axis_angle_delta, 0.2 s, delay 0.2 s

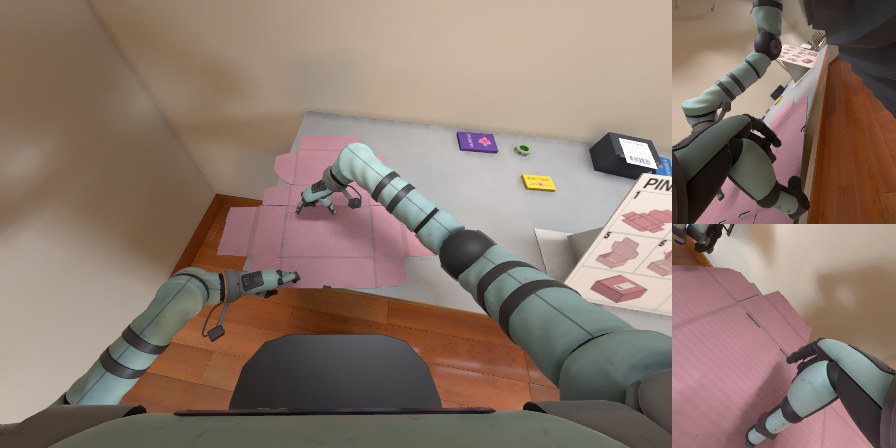R 505 53 32, 0 1 -100, 1 100 1, 61, tips 13 -11 103, 13 89 103, 5 37 63. L 297 114 25, 15 -38 -91, -33 85 -41, 28, tips 13 -12 91, 13 -68 91, 5 -37 62. Base. Head 0 52. Camera 127 1 582, 52 -1 -85, -1 -100 0

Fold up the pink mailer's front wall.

right position: 0.0 0.1 -2.9; rotation: 0.38 -0.80 -0.46 0.1; gripper: 6.2; thumb: 0.0 0.0 0.0; index: 0.0 0.0 0.0; middle: 0.0 0.0 0.0
left position: 0.9 -0.8 -3.0; thumb: 0.0 0.0 0.0; index: 0.0 0.0 0.0; middle: 0.0 0.0 0.0
